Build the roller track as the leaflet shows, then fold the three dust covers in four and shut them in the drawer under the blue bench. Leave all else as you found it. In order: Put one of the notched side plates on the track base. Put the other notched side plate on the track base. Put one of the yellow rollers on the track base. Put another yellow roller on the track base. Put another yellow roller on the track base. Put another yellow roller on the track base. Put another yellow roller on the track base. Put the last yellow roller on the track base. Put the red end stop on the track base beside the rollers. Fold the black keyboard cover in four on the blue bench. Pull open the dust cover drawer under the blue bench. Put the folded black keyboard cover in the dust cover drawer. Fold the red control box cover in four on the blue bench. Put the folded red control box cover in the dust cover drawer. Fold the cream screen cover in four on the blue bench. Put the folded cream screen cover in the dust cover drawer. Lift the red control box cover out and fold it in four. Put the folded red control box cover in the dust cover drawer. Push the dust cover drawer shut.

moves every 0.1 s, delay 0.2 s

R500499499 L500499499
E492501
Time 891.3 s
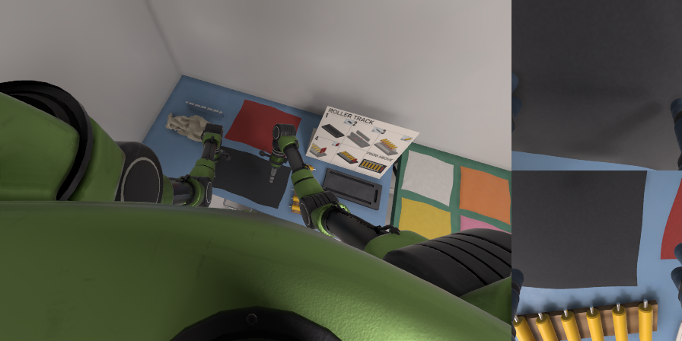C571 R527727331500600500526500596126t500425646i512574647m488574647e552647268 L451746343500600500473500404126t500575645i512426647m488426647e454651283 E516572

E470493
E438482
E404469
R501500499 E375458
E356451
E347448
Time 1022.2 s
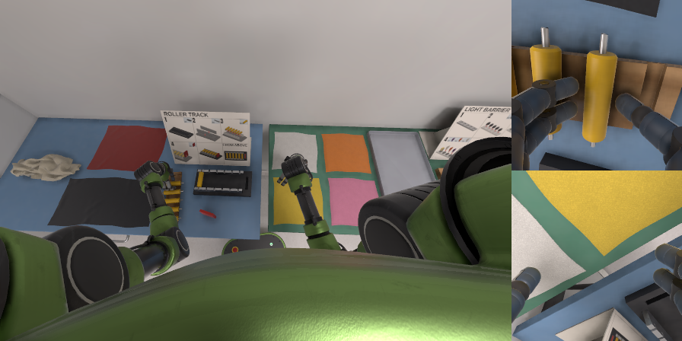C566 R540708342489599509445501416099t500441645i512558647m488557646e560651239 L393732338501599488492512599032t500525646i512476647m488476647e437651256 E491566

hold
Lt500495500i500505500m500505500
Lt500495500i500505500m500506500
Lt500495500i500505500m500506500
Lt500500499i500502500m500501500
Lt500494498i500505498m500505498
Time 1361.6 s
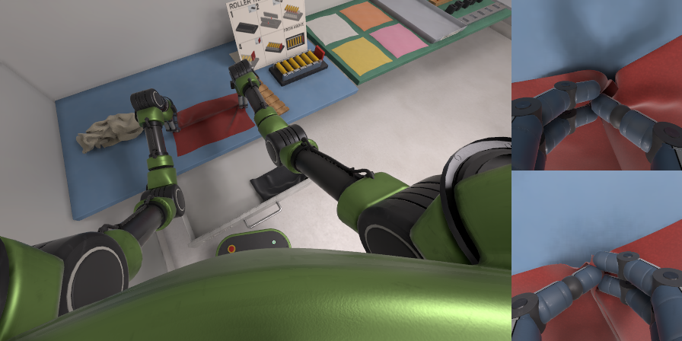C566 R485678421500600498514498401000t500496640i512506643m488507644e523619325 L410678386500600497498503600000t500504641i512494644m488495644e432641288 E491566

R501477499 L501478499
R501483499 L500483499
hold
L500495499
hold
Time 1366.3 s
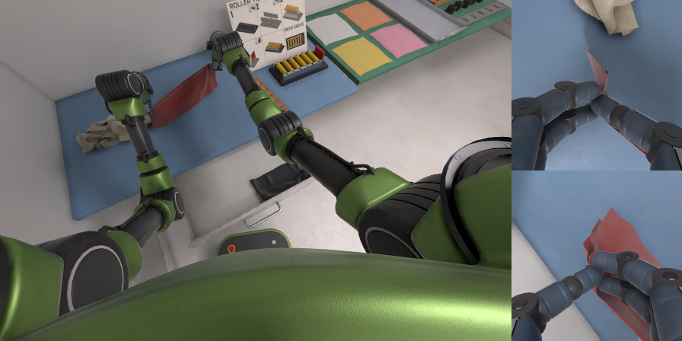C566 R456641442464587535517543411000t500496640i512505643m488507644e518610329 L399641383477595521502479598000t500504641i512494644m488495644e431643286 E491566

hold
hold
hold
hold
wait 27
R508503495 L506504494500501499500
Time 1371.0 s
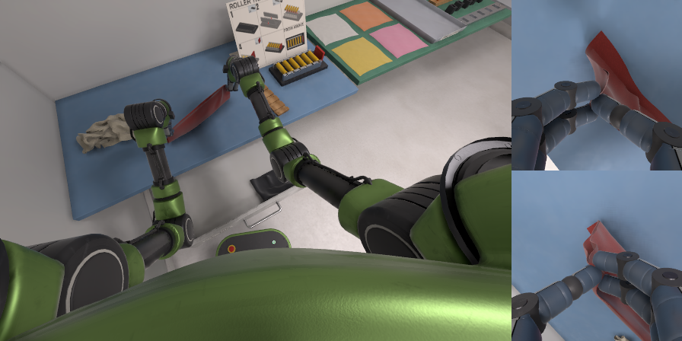C566 R472657427469590530519536409000t500496640i512505643m488507644e527629317 L415656368481596518507483598000t500504641i512494644m488495644e439651268 E491566

R519520483498500498500 L517521482498502499500
R518519484498500497500 L517520483498502499500
R517518485 L516519484
R516518486498501498500 L515518485499502499500
R515517487 L513517486
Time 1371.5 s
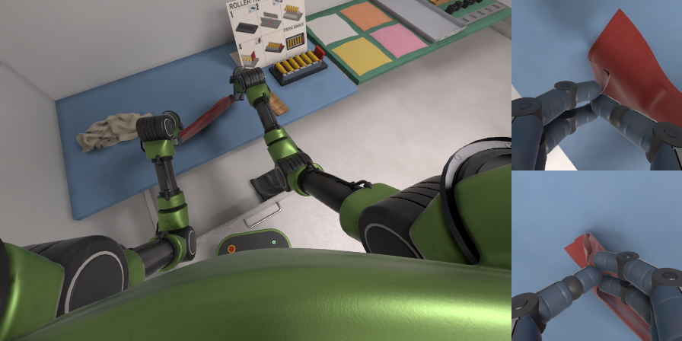C566 R478664421472592527520533408000t500496640i512505643m488507644e530635311 L422664362482597516509485598000t500504641i512494644m488495644e441653260 E491566

R514516488 L513516487499501499500
R514515488499500499500 L512516487499501499500
R514515488499500498500 L513516487
R514516488 L512516487499502499500
R513515488 L512516487
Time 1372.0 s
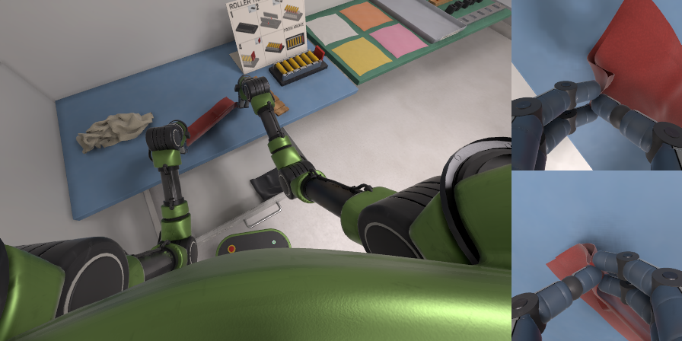C566 R483671416473593525520531407000t500496640i512505643m488507644e533639307 L427671357484597515511486598000t500504641i512495644m488495644e442654253 E491566

R513515489499500499500 L512515488
R513514489499500499500 L512515488499501500500
R513513490498500498500 L511513489498502500500
R512511490 L510512489498502499500
R510509491498500498500 L509510490
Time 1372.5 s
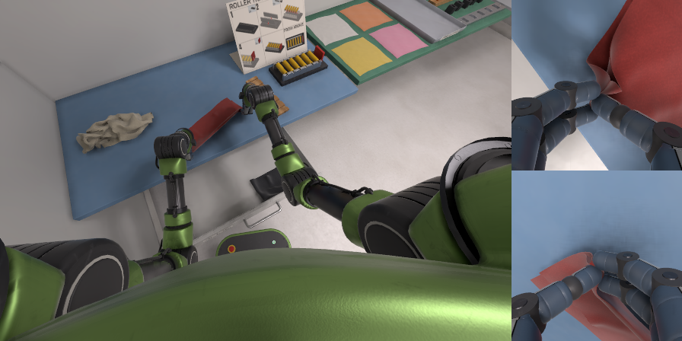C566 R488677412475594524521529407000t500496640i512505643m488507644e536642302 L431677353485598515512487598000t500504641i512495644m488495644e443655247 E491566

R509508491498500498500 L508509490498502499500
R507505494 L506506493499501499500
R505503496
L502502497
R502500499500501499500
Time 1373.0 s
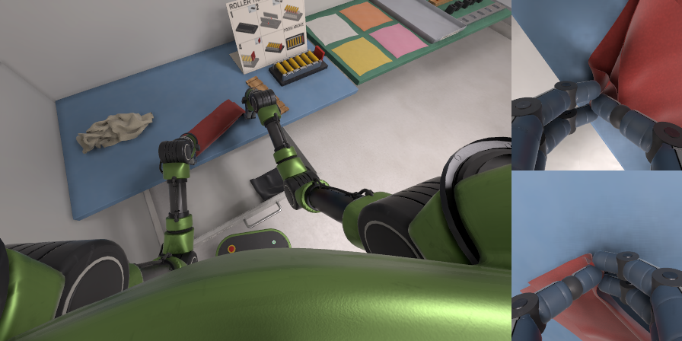C566 R491680409476595522522527406000t500496640i512505643m488507644e537644300 L434680350486598513514489598000t500504641i512495644m488495644e444655243 E491566

hold
R502499499
hold
Rt500517490i500486493m500484492 Lt500482489i500515493m500516492
R502500498t500515492i500487494m500485493 L500500497t500487494i500510496m500511495
Rt500514493i500488495m500486494 L500500496t500490495i500508497m500509496
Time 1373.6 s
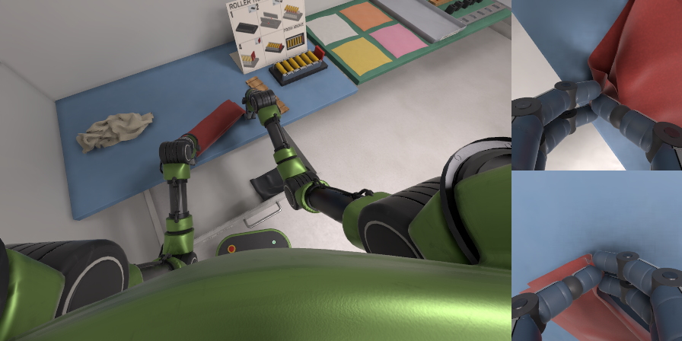C566 R491681409477595522521527406000t500496640i512506643m488507644e537644300 L434680350486598513514489598000t500504641i512495644m488495644e444655243 E491566

R502500497t500509497i500493497m500491497 Lt500494497i500505498m500505498
R502499496t500497501i500502500m500500501 L500500495t500504502i500497501m500497501
Rt500489504i500509502m500506502 L500500495t500511503i500491502m500491502
R502500496t500487504i500510502m500508501 L500500495t500511503i500491502m500490502
R501500496t500488503i500510502m500509501 L500500496t500511502i500490501m500490501
R501500496 L500500496t500506501i500494501
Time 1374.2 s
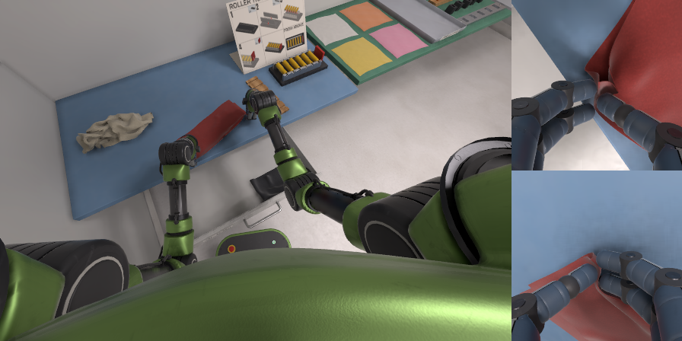C566 R491681408477595522521527406004t500489643i512510645m488511646e538644299 L434681348486598513514489598005t500511644i512489645m488490646e444655242 E491566

R501499496t500496501i500505501m500505501 Lt500505500i500495500m500495500
R501499496t500496500i500505500m500505500 L500500496t500504500i500496500m500495500
R501500496i500505500 L500499496t500504500i500495500m500495500
R501500496t500497500i500506500m500503500 L500498496t500503500
R501499496t500497500i500507500m500503500 L500494496t500502500
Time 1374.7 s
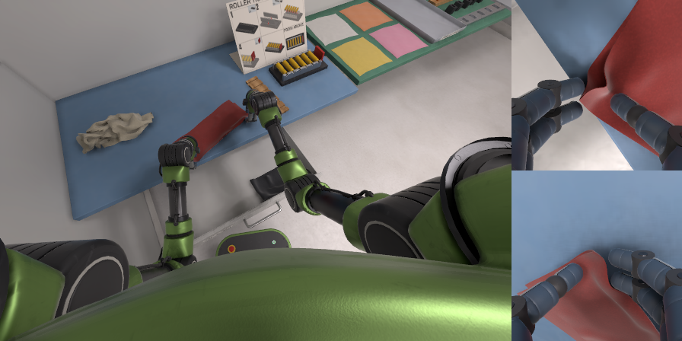C566 R492681407478595522521527406024t500479646i512519646m488520647e538645298 L434681347486598513514489598024t500521645i512480646m488480646e444655241 E491566

R501497496i500507501 L500490496
R501493497i500506501 L500486496
R501489497i500505501 L499483497t500501500i500499500m500499500
R501485497i500502501 L498481500499502500500
R501483497t500499500i500499500m500501500 L495480505499504499500t500502500i500498500m500498500
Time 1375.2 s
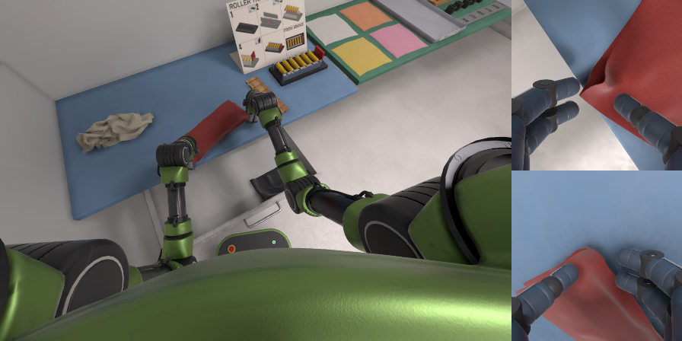C566 R492680406478595522521526406033t500475645i512526646m488523646e538645297 L434678346486598513514489598030t500524645i512477646m488477646e444655240 E491566

R500480496499502499500i500498500 L490477512498508499500t500502500
R500478495497505498500t500497500i500499500m500503500 L485476518497511498500t500503500i500497500m500497500
R500474493494509497500t500498500 L481475523496513498500
R501471492492514496500t500497500i500502500m500504500 L480475525495514498500t500503500i500497500m500497500
R501469491490517495500 L480475526495514498500
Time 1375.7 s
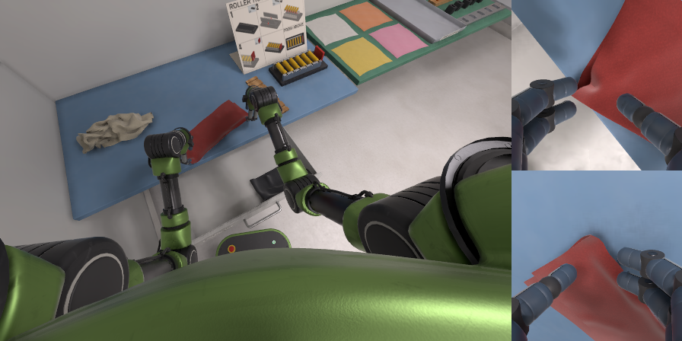C567 R492674398479596521519525405036t500473645i512526647m488525647e538646291 L431671343489599512522491597035t500527645i512474647m488474646e444656240 E491566

R501468490490518495500t500497500i500504500m500503500 L480475526495515498500t500503500i500497500m500497500
R501468490490519495500 L480474525495515498500
R501469490490518495500t500498500i500502500 L480475524496514498500m500498500
R501477492492513496500 L486481517497510498500
L492489509
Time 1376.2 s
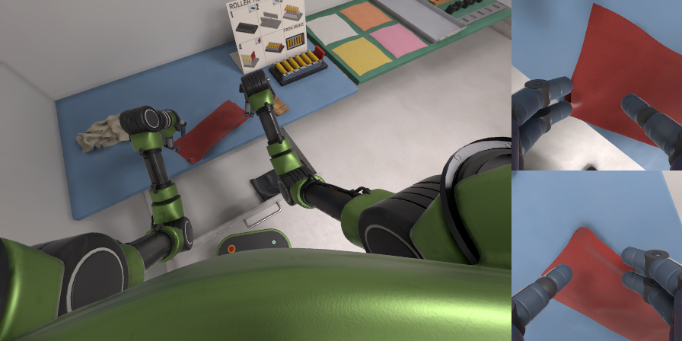C566 R493662401488599512498512401043t500470646i512530647m488529647e533641303 L423661360493600507540497591043t500530645i512471647m488471647e438651266 E491566

R501494497 L497495503
hold
hold
hold
hold
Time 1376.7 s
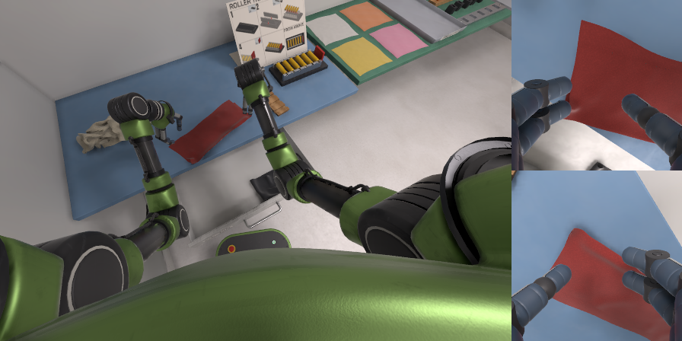C566 R493657399492599507490507401044t500469646i512530647m488530647e530638306 L420657363495600505547498588043t500531645i512470647m488470647e435648274 E491566

hold
hold
R501500500
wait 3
R492503493499503500500 L506503508499504500500
R483507487498506499500 L511507517498507500500
R476511482497509498500 L515510525498510500500
R473512481497510498500 L517512527498511499500
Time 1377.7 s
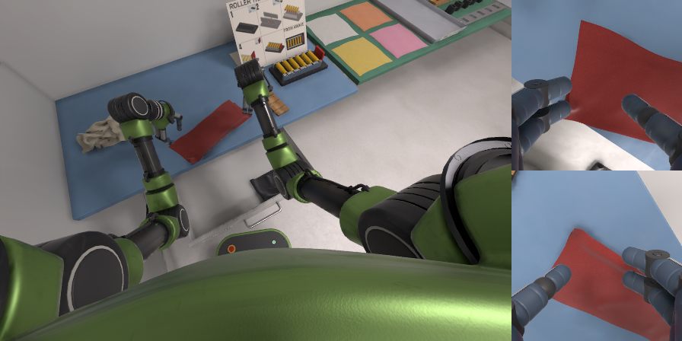C566 R493657399492599507489506401044t500469646i512530647m488530647e530638306 L420657363495600505547498588043t500531645i512470647m488470647e435648275 E491566

R472512480497511498500 L518512528498512499500
R472512479497511498500 L518512528498512499500
R472512479497510498500 L518511529498512499500
R472512480497510498500 L518511529498511499500
R473512480497510498500 L518511529498511499500
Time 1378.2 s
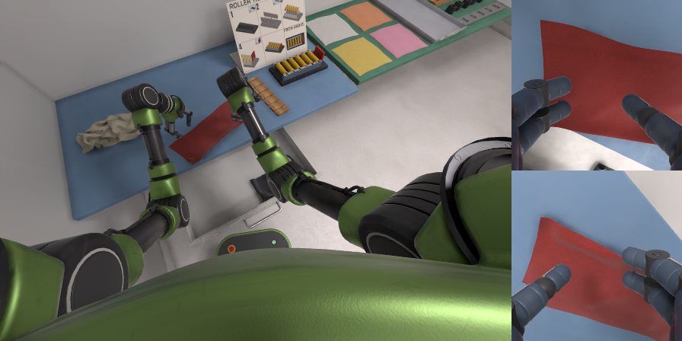C566 R483662392495600504477503403044t500469646i512530647m488530647e524637304 L426662374496600502559501581043t500531645i512470647m488470647e435645283 E491566

R473512480496510499500 L517512528499511499500
R473512480496510499500 L518512528499512499500
R474512481497509499500 L517512526499511499500
R477513483498507499500 L517512523499508500500
R479514486 L516513519499505500500
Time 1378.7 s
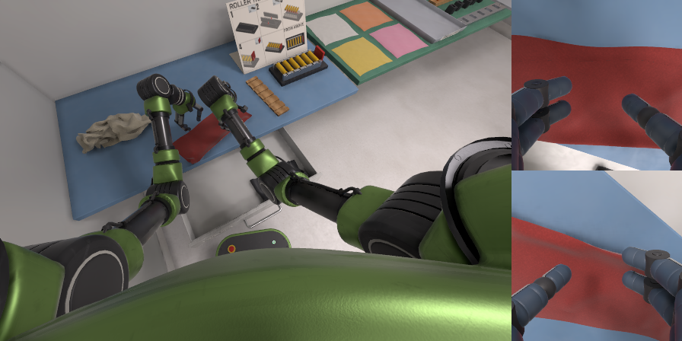C566 R472667385498600500464499407044t500469646i512530647m488530647e518636303 L433667385498600499571502570043t500531645i512470647m488470647e436640292 E491566

R482514488 L516515514
R484514489 L514515511
R487514491 L513515508
R490514493 L510515506
R494515496 L506515503
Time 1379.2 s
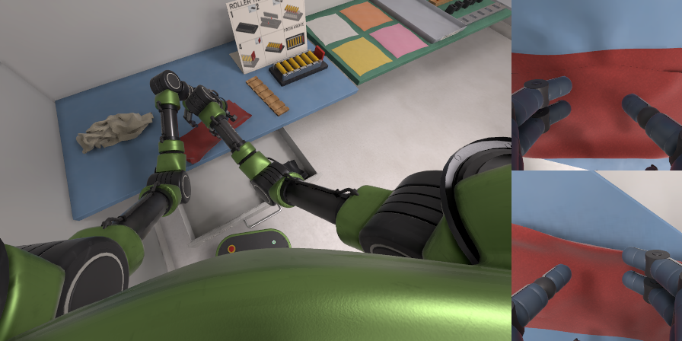C566 R463673379499600498458498409044t500469646i512530647m488530647e514634301 L439673393498600497576503565043t500531645i512470647m488470647e437635299 E491566

R497514498 L503514501
R500510498
L501505499
R501502499
L501500499
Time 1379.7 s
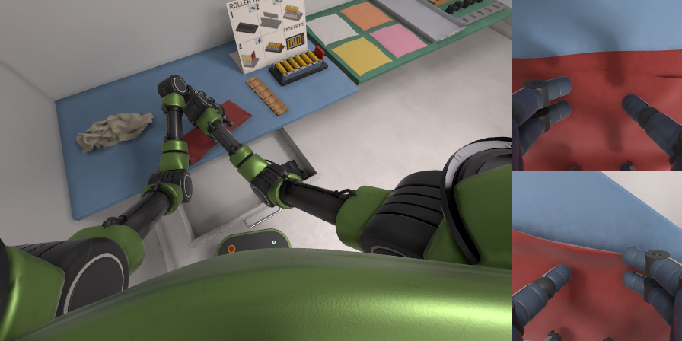C566 R460679378499600498458498409044t500469646i512530647m488530647e513634300 L441678394498600498576503565043t500531645i512470647m488470647e438635299 E491566

hold
hold
R500501500 L499501501
R499504501 L497503502
R498505501 L496505503
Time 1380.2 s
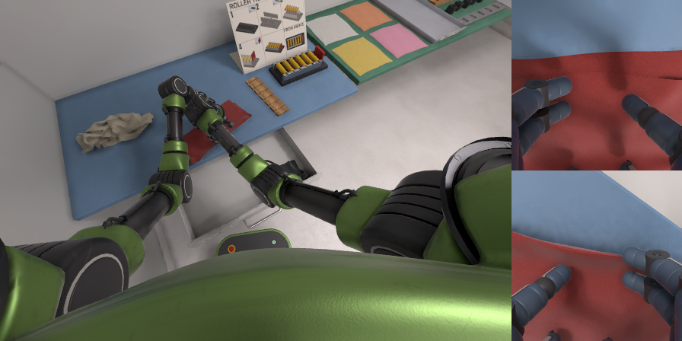C566 R460679378499600498458498409044t500469646i512530647m488530647e513634300 L442679395498600498576503565043t500531645i512470647m488470647e438635299 E491566

R499506501 L496505503
R499504501 L497505502
R500504500 L499504501
R500503500 L500503500
R501502499 L501503499
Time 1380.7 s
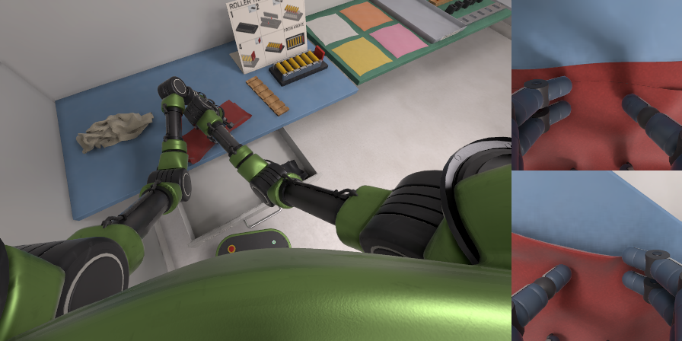C566 R460682378499600498458497409044t500469646i512530647m488530647e512634301 L440681396498600498576503565043t500531645i512470647m488470647e438634300 E491566

R501502499
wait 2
Lt500501500
Ri500499500
Rt500505499i500495499m500496499 Lt500496499i500503499m500503499
Rt500510498i500491498m500492498 Lt500499500i500502500m500502500
Rt500514497i500489498m500489498 Lt500495499i500504499m500504499
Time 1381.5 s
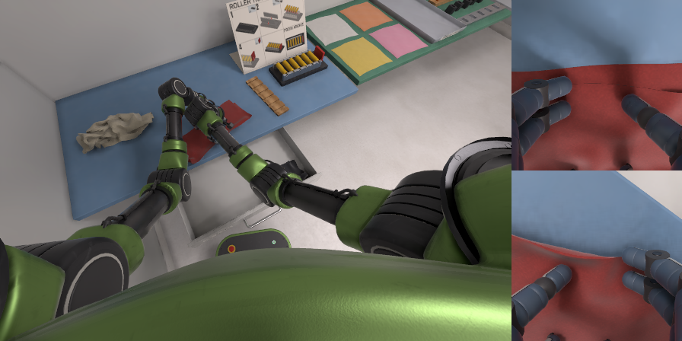C566 R460682379499600499458498409043t500469645i512530647m488530647e512634301 L440682396498600498576503565043t500530645i512470647m488470647e437634300 E491566

Rt500513497i500490498m500489498 Lt500498501i500502501m500502501
Rt500508498 Lt500496500i500504500m500504500
Rt500502500i500496500m500496500 Lt500487497i500511498m500511498
Rt500499502i500499501m500499501 Lt500481494i500515496m500515496
Rt500498502i500501501m500501501 Lt500486496m500511497
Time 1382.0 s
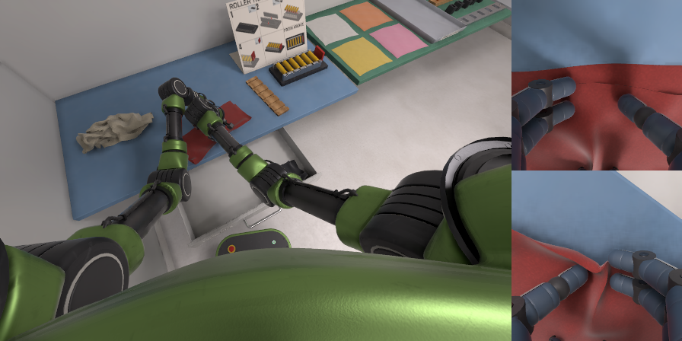C566 R460683378499600498458498409016t500485642i512517644m488517644e512634301 L440682396498600498576503565036t500527645i512474647m488474646e437634300 E491566

Rt500496502i500502501m500503501 Lt500495499i500505499m500505499
Rt500493502i500505501m500505501 Lt500502502i500501501m500501501
Rt500491502i500507501m500507501 Lt500515505i500488503m500489503
Rt500492502m500506501 Lm500489503
Rt500493502 Li500491502
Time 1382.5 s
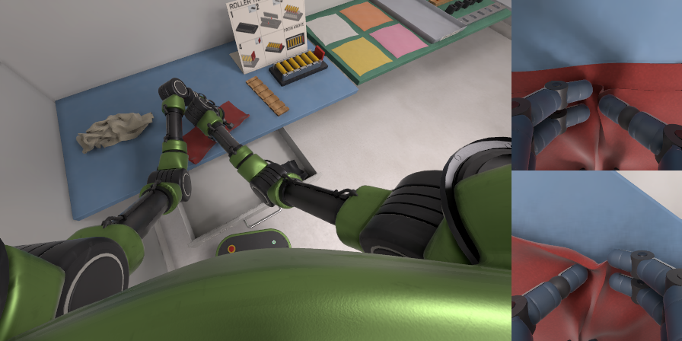C566 R460682378499600498458498409019t500482644i512518646m488518645e512634301 L440682396498600498576503565007t500511641i512488644m488487644e437634300 E491566

Rt500494502 Lt500506502
Rt500494501 Lt500505501
Rt500498500i500498500m500498500 Lt500502501m500501500
Rt500505499i500497500m500497500 Lt500496499i500504499m500504499
Rt500512497i500492498m500493498 Lt500491497i500507498m500508498
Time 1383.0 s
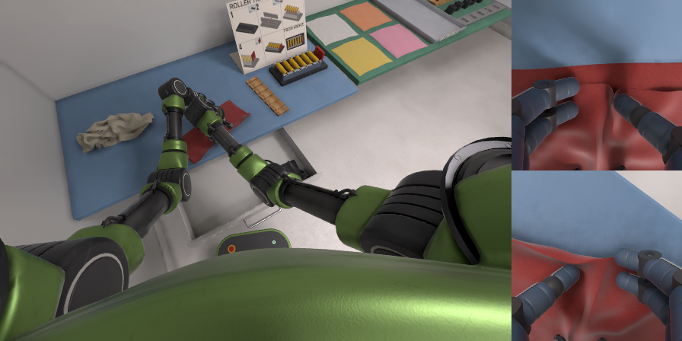C566 R461680377499600498458498409031t500476645i512524646m488524646e514631300 L441679395498600498576503565030t500524645i512477646m488477646e439632299 E491566

Rt500517494i500488496m500489496 Lt500488496i500510497m500509497
Rt500515494i500488496m500488496 Lt500489496i500509497m500509497
Rt500508497i500493498m500492498 Lt500491497i500508498m500507498
Rt500502500i500497500m500496500 Lt500494499i500506499m500506499
Rt500499502i500500501m500500501
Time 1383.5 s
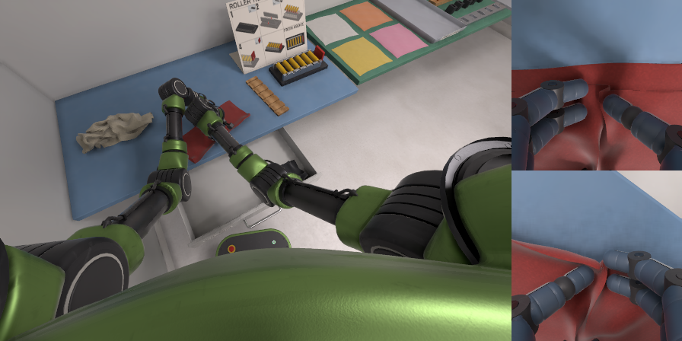C566 R460683378499600498458498409005t500491640i512512643m488513643e512634301 L440682396498600498576503565010t500512641i512486644m488486644e437634300 E491566

Rt500497503i500501502m500502502 Lt500500502i500501501m500501501
Rt500496503i500502502m500503502 Lt500502503i500499502m500499502
Rt500496503i500502502m500503502 Lt500504503i500498502m500498502
Rt500497502i500502501
Li500499501m500499501
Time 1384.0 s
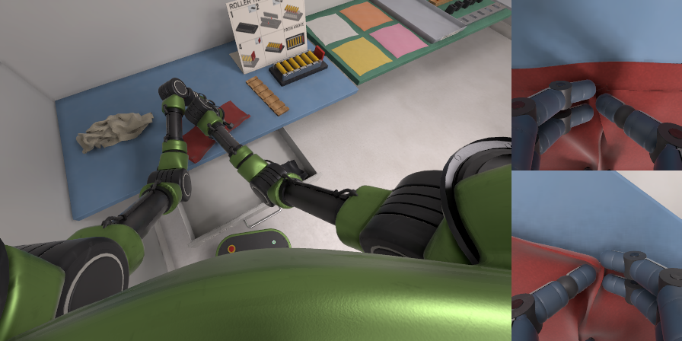C566 R460683378499600498458498409006t500490643i512512645m488512645e512634301 L440682396498600498576503565002t500509643i512490645m488490645e437635300 E491566

Rt500498501 Lt500503501i500499501m500499501
Ri500501501m500501501 Li500498501m500499501
Rt500497502m500502501 Lm500499501
L501498499t500504502i500497501m500498501
Rt500498501 L500497499t500506502i500495501m500495501
L500495500t500510502i500492501m500492501
L500495500t500506501i500496500m500495500
L500495501t500508500i500494500m500494500
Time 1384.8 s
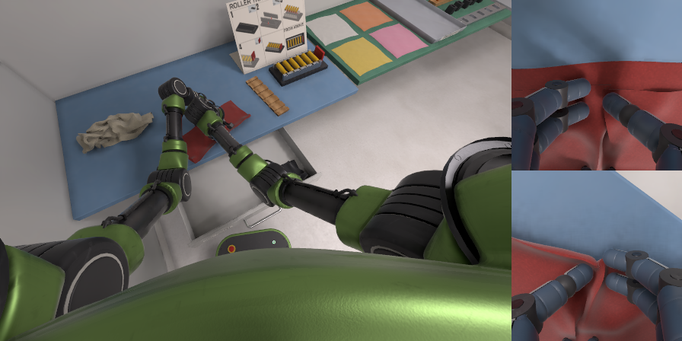C566 R460682379499600498458498409009t500488644i512514647m488515646e512634301 L440682396498600498576503565013t500515645i512485646m488485647e437634300 E491566

L499496501500498500500t500503500i500497500m500497500
L498497502501497500500t500504500i500495500m500495500
L498498502501496500500t500503500i500496500m500496500
L498498502500496500500t500504500i500496500m500496500
L498498502500496500500t500503500i500497500m500497500
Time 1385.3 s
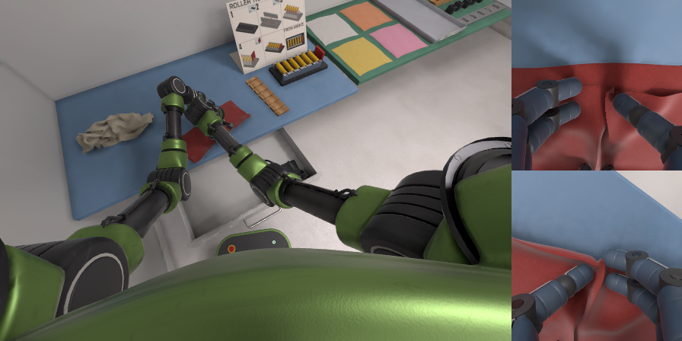C566 R460682379499600498458498409009t500488644i512514647m488515646e512634301 L439681397498600498575503566029t500524646i512478647m488478647e437634300 E491566

L497498503500496500500t500503500i500497500m500497500
L497498503500496500500t500503500i500496500m500496500
L497498503500496500500t500503500
L497499502500496500500t500503500i500497500m500497500
L498499502500496500500
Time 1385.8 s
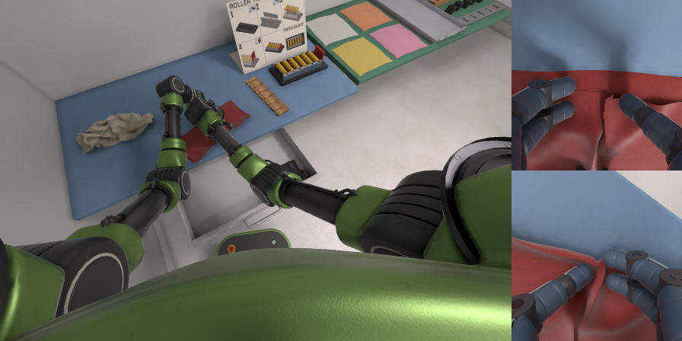C566 R460682379499600498458498409009t500488644i512514647m488515646e512634301 L438680398498600498571503570039t500529646i512473647m488473647e437634301 E491566

L498500501
L499502501
L500504500
L500504500
L501504499
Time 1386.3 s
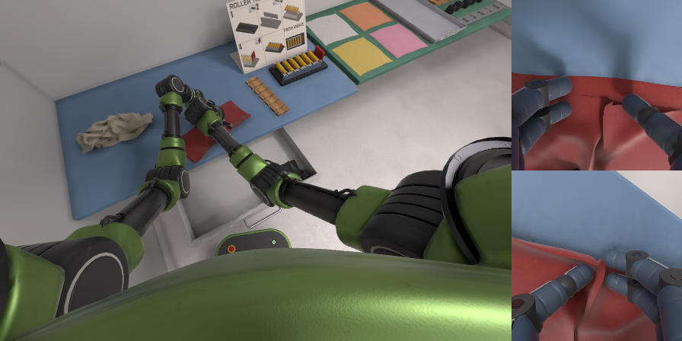C566 R460682379499600498458498409009t500488644i512514647m488515646e512634301 L437681399498600498568503573043t500531646i512470647m488471647e437633301 E491566

L501503499
L501503499
hold
L501502499500499501500
hold
Lt500501500
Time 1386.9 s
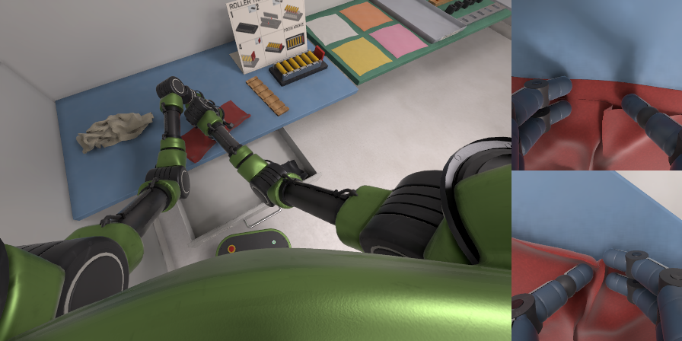C566 R460682379499600498458498409009t500488644i512514647m488515646e512634301 L437682399499600498568502573043t500531646i512470647m488470647e436633302 E491566

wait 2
Lt500498499i500502499m500503499
Lt500493499i500506499m500506499
Lt500489498i500509498m500509498
Lt500489498i500508498m500509498
Lt500488497i500510498m500510498
Lt500494499i500505499m500506499
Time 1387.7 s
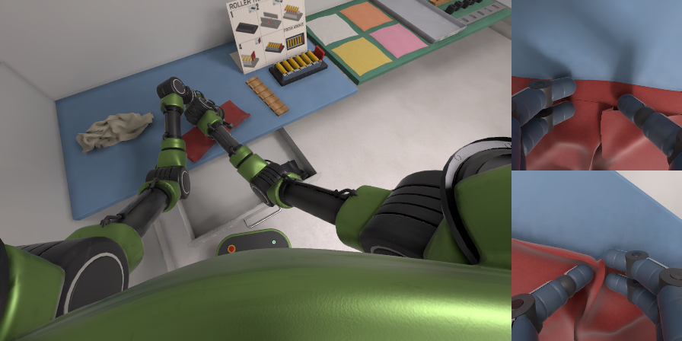C566 R459682379499600498458498409009t500488644i512514647m488515646e512634301 L437682399498600498568503574032t500525644i512475646m488475646e437633301 E491566

Lt500499500i500503500m500503500
Lt500502502i500500501m500500501
hold
Lt500504502i500498502m500498502
Lt500503501
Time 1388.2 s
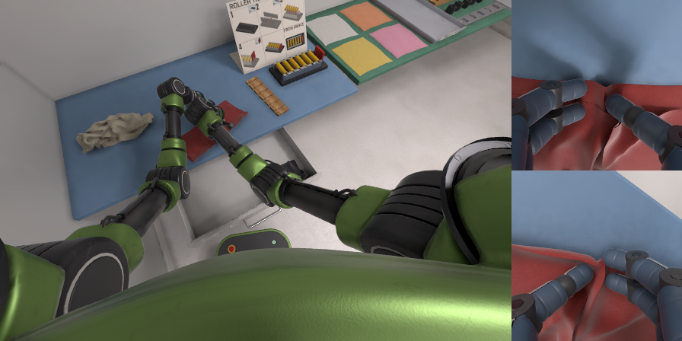C566 R460682379499600498458498409009t500488644i512514647m488515646e512634301 L437682399498600498568503574016t500517643i512483645m488483645e437633301 E491566

Lt500499500i500501500m500502500
Lt500493498i500506498m500505498
Lt500488496i500510497m500509497
hold
Lt500495499m500505499
Lt500501502i500500501m500501501
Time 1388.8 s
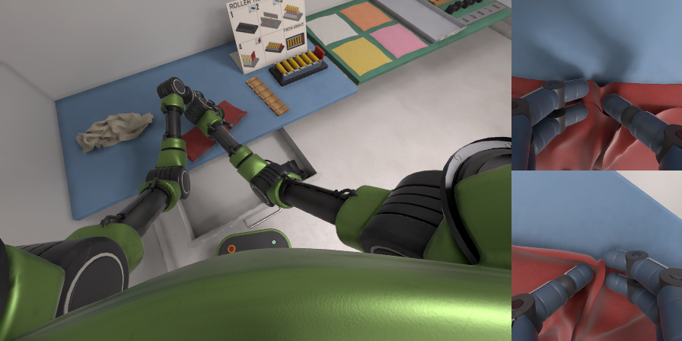C566 R460682379499600498458498409009t500488644i512514647m488515646e512634301 L437683399498600498568503574008t500512642i512486644m488487644e437633301 E491566

Lt500504503m500498502
Li500498502
Lt500503502
Li500498501m500498501
Lt500503501
Lm500498501
Rt500500501i500499499m500499500 Lt500502501
Rt500503499i500496499m500496499 L500501499t500502501
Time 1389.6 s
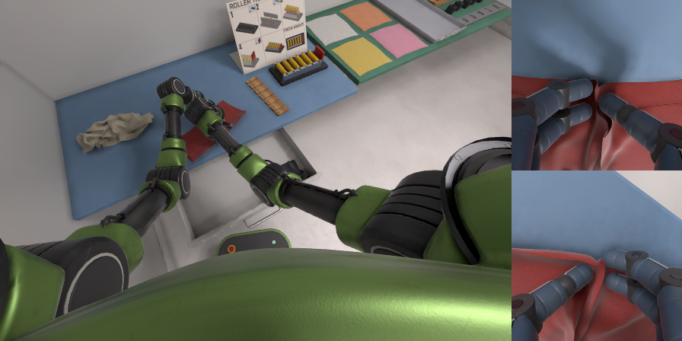C566 R460682379499600498458498409009t500488644i512514647m488515646e512634301 L437682399498600498568503574006t500512644i512488646m488489645e437633301 E491566

R501501499t500507498i500493498m500493498 Lt500503502i500498501m500497501
Rt500513494i500489496m500489496 Lt500495499i500505499m500504499
R500501499t500513494i500489496m500489496 Lt500488494i500511496m500510496
Rt500509496i500492497m500492498 L501502499t500484492i500515494m500514495
Rt500506498i500494498m500496499 Lt500489494i500510496m500510496
Rt500507497i500493498m500495499 Lt500490496m500509497
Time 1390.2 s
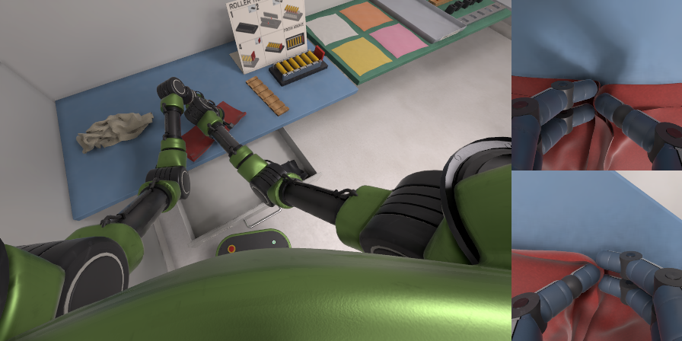C566 R459683379499600498458498409000t500494642i512508645m488507644e512634301 L437683399498600498568503574000t500506642i512493644m488493644e437633301 E491566

R501501499t500510495i500491496m500493497 Lt500488494i500509496m500510496
Rt500514493i500488495m500490496 Lt500484491i500513494m500514494
Rt500522487i500481491m500484492 Lt500480488i500516492m500517492
Rt500523486i500480490m500483491 Li500517491m500518491
Rm500482491
R501501500t500522486 Lt500480487
L500501499
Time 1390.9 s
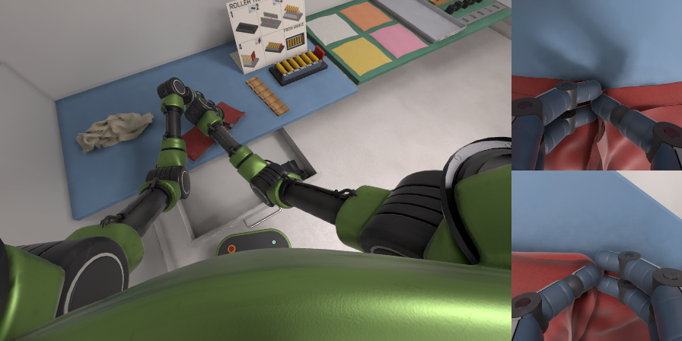C566 R459683379499600498458498409000t500495642i512507645m488506644e512634301 L437683399498600498568503574000t500504641i512495644m488494644e437633301 E491566

hold
R501501499
Lt500480488
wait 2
R501497499 L501497499
R501494499 L501493499
R501490499 L501489500
R501486499 L501486499
R501482499 L501482499
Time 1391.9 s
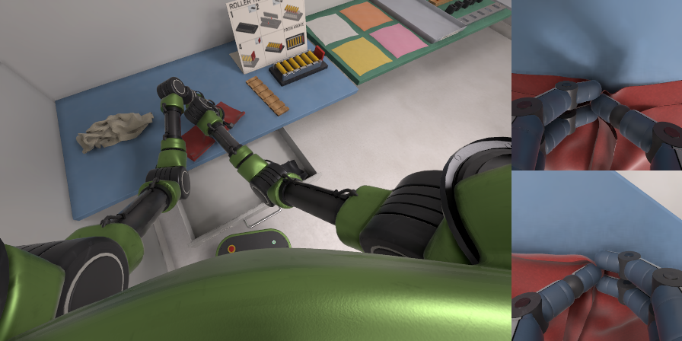C566 R460682378499600498458497409000t500495642i512507645m488505644e512634301 L437682399498600498568503574000t500504641i512495644m488495644e437633301 E491566

R501480499 L501480499
R501477499 L501477499
R501475500 L501475499
R501474500 L501474498
R501475499 L502474498
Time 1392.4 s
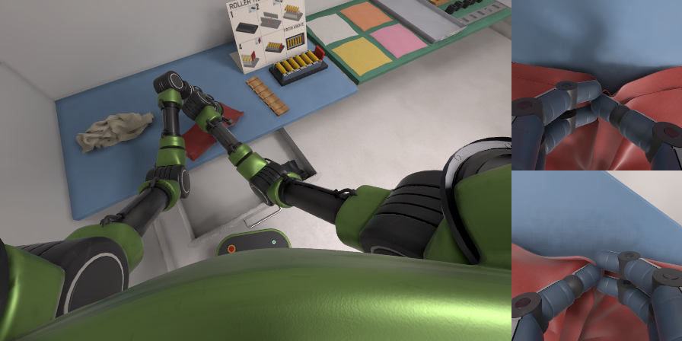C566 R460675378499600498458498409000t500495642i512507645m488505644e512633301 L437675399498600498568503574000t500504641i512495644m488495644e437633302 E491566

R501481499 L502481498
hold
L501495499
hold
hold
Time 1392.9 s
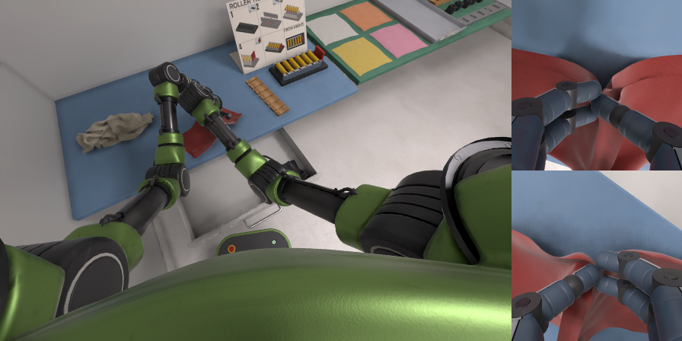C566 R460668378499600498458498409000t500495642i512507644m488505644e511632302 L437668398498600498568503574000t500504641i512495644m488495644e437632303 E491566

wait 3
R501499499
hold
hold
R502488498 L502488498500501499500
R503477497501501500500 L503477498501501499500
R503467497502501501500 L504467497501502499500
R503464497502502501500 L504463497
R504463497502502501500 L504462497501502499500
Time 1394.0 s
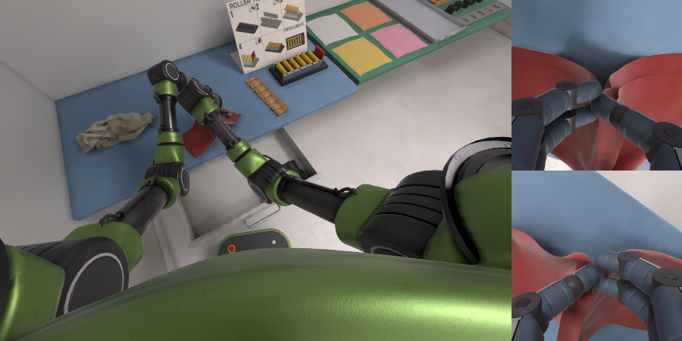C566 R460665378499600498458498409000t500495642i512507645m488505644e511632302 L438665398498600498568503573000t500504641i512495644m488495644e437632303 E491566

R504463497502502501500 L505463497
R505464497502501500500 L506464496501502499500
R507466496502501500500 L508465496
R510469494502502501500 L512468494501503501500
R514472492503503502500 L516472493502503502500
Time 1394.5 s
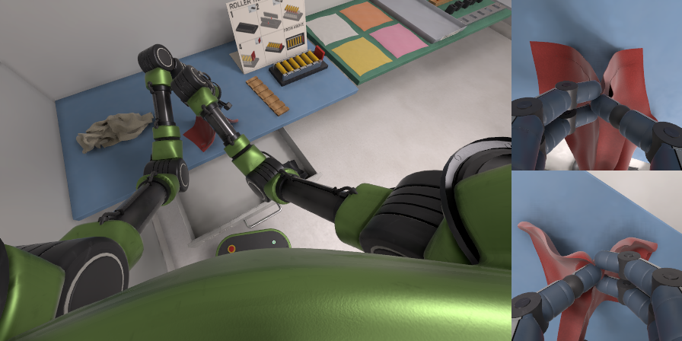C566 R461651378497600501456500410000t500495642i512507645m488505644e509630304 L439651397500600500570501572000t500504641i512495644m488495644e436629306 E491566

R518476490503504503500 L520476492502504502500
R521478488503504503500 L522478491502504503500
R522480488502504503500 L524479490502504503500
R523481487502504502500 L525480490503504503500
R524482488502504502500 L527482490503504503500
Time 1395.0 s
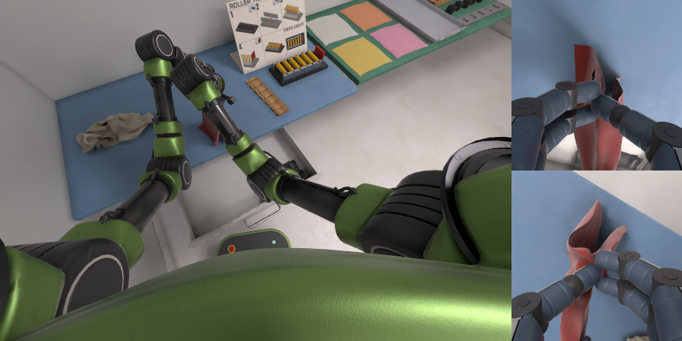C566 R466641375495600505453502412000t500495642i512507645m488505644e511631303 L445641395498600502573500569000t500504641i512495644m488495644e439628307 E491566

R525484487503504502500 L528484490503504503500
R528488486503504503500 L531487489503504503500
R531491485503504503500 L535491488503504502500
R534495484503504503500 L538495487503504502500
R537497483503505502500 L540497487503505503500
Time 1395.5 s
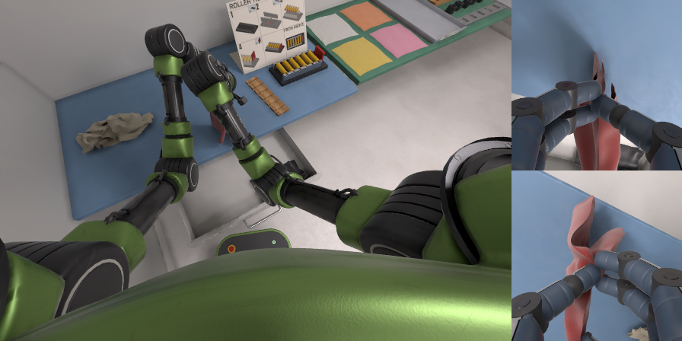C566 R475634370492599509448504415000t500495642i512507645m488505644e514635301 L455634392494600506576501565000t500504641i512495644m488495644e444629307 E491566

R538499483503505502500 L542498486503505503500
R538499483503505502500 L542499486503505503500
R538500483503505502500 L543500486504505502500
R538500483504505502500 L542500486504505502500
R538500483504505502500 L542500486504505502500
